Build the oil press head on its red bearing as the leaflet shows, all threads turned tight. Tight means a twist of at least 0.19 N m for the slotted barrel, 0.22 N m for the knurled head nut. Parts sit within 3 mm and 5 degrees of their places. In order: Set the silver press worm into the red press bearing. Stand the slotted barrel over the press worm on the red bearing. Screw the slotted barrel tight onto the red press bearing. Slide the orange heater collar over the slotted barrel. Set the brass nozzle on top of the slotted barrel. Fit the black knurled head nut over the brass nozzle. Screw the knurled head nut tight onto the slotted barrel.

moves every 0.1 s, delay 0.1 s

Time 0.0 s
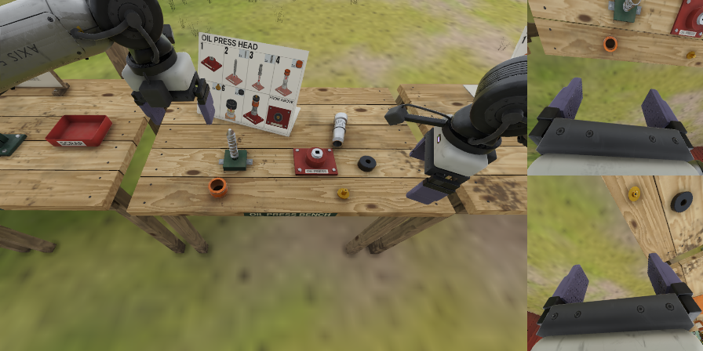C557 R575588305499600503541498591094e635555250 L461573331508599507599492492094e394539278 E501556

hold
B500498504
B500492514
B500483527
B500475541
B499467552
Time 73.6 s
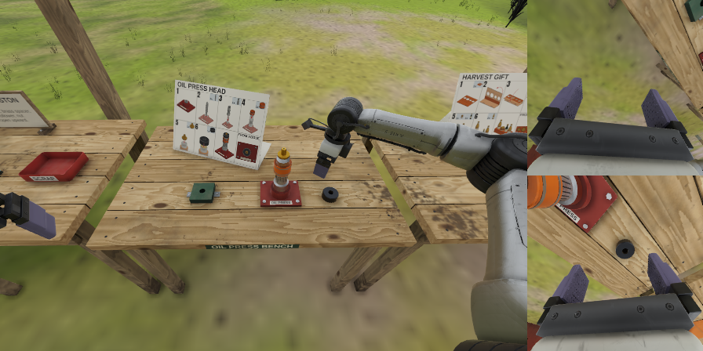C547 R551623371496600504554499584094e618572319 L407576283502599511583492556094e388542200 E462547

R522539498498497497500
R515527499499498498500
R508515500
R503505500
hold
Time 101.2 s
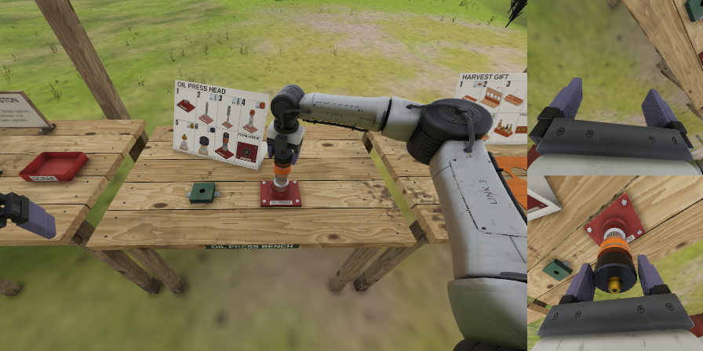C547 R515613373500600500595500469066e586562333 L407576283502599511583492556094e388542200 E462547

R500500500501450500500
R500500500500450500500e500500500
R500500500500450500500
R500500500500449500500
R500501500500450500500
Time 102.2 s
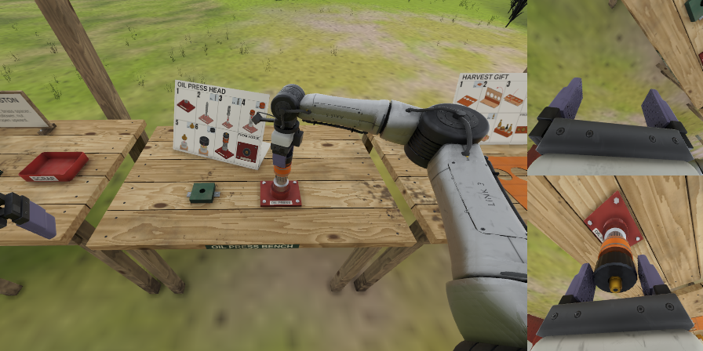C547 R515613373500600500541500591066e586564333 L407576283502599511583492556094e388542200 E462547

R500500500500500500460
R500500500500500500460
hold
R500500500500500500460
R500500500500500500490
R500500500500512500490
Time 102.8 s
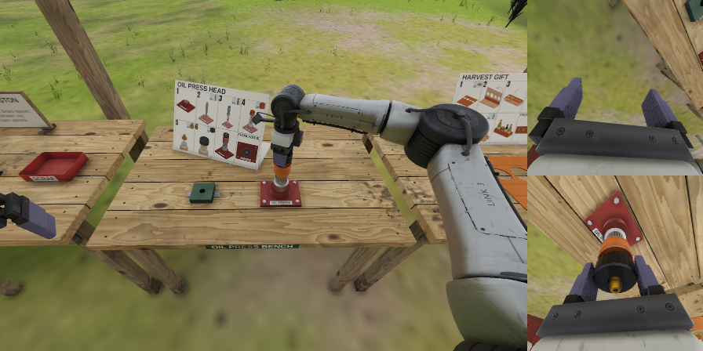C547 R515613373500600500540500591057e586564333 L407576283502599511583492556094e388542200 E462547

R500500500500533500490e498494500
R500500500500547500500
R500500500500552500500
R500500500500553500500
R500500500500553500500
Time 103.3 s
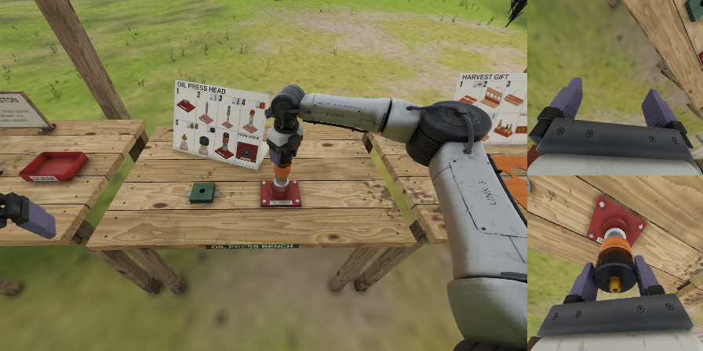C547 R515613373500600500585500553057e586562333 L407576283502599511583492556094e388542200 E462547

R500500500500553500500
R500500500500553500500e498495500
R500500500500553500500
R500500500500552500500
R500500500500553500500
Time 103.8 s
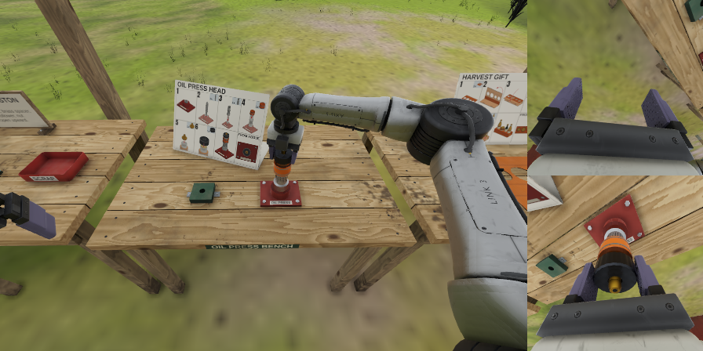C547 R515613373500600500591500459057e586561333 L407576283502599511583492556094e388542200 E462547

R500500500500553500500
R500500500500547500500
R500500500500535500500e500496499
R501500500500525500490
R500500500500518500490
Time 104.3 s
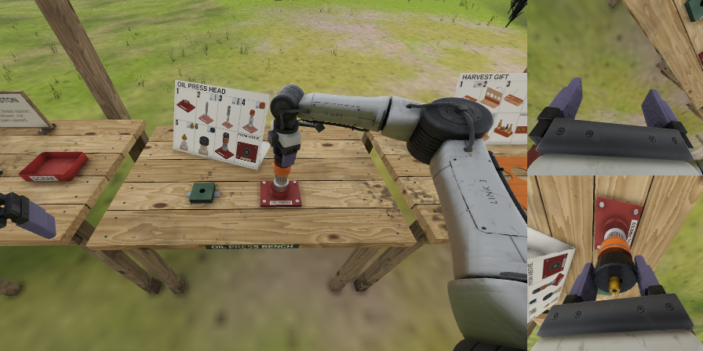C547 R515613373500600500532500405058e586560333 L407576283502599511583492556094e388542200 E462547

R501500500500513501490
R501500500500509501500
R501500500500506500500
R500500500
hold
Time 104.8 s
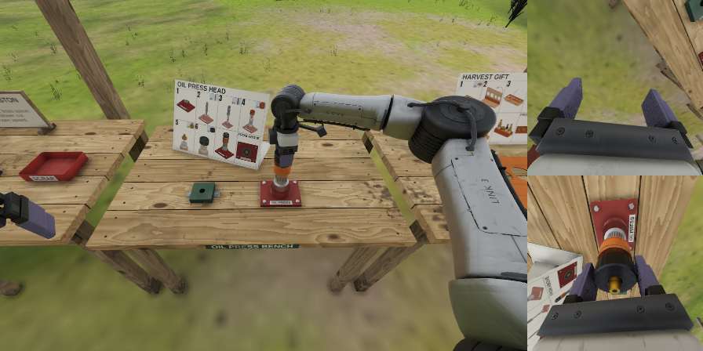C547 R515613373500600500512500401058e586560332 L407575283502599511583492556094e388542200 E462547

hold
hold
hold
R500500500500502500516
hold
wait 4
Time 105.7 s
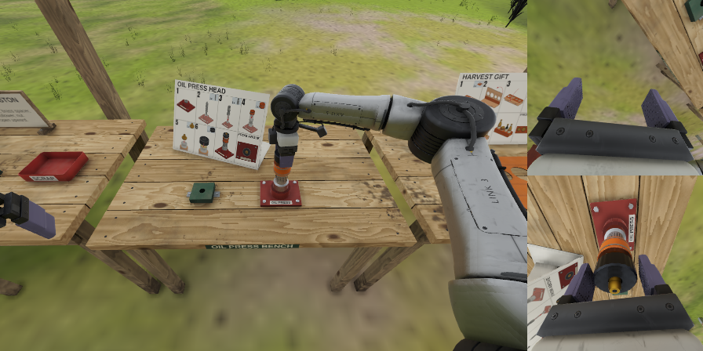C547 R515613373500600500511500401072e586560332 L407576283502599511583492556094e388542200 E462547

R500495500500499500507
R500487500500496500500
R500475499500492500512
R501464496502486500500
R504465488505480501505
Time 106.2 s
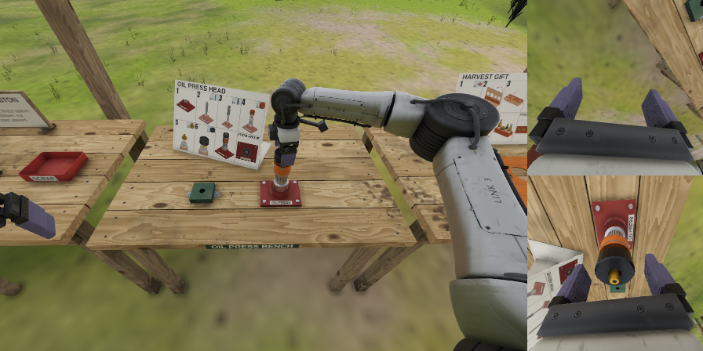C547 R515608373500600500516500401089e586558332 L407575283502599511583492556094e388542200 E462547

R509478477509475502500
R512489469513472502500
R514494466514472501500e538501486
R513495467514474500500
R511496471513476499500
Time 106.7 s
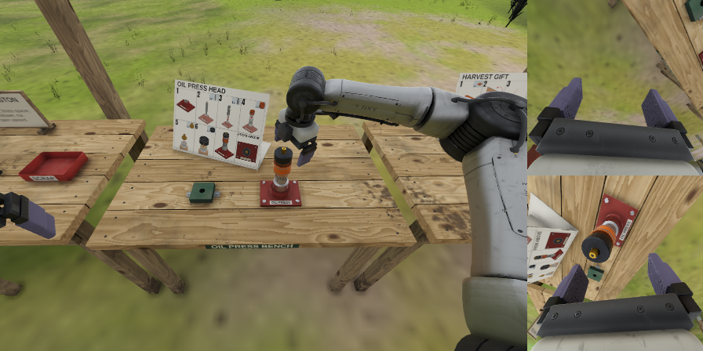C547 R520597361494598517558518420094e600556327 L407576283502599511583492556094e388542200 E462547

R508497476511480499500
R506498483508486499500
R504499490504492499500
R501499496502497499500
hold
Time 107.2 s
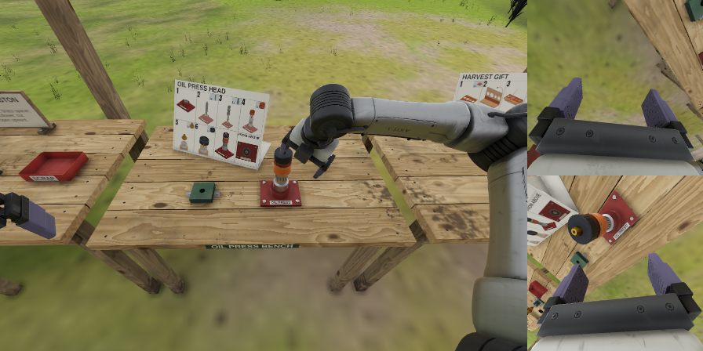C547 R524595350488594532580529447094e610559322 L407576283502599511583492556094e388542200 E462547

hold
hold
hold
hold
hold
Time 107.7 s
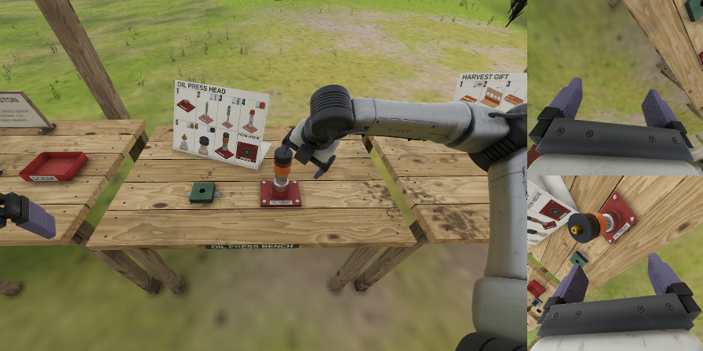C547 R524595349488594533580529447094e610558322 L407576283502599511583492556094e388542200 E462547

hold
hold
hold
hold
hold
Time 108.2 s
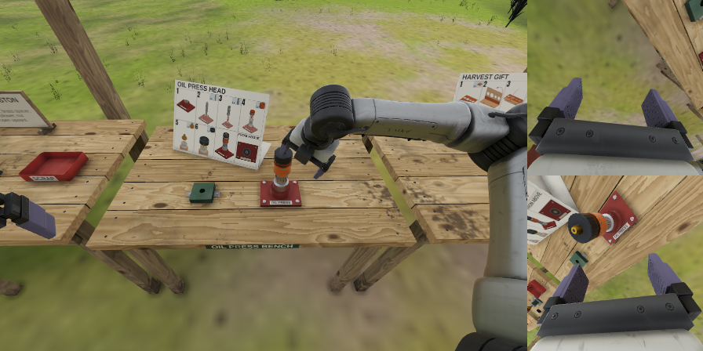C547 R524595349488594532580529447094e610558322 L407576283502599511583492556094e388542200 E462547

done
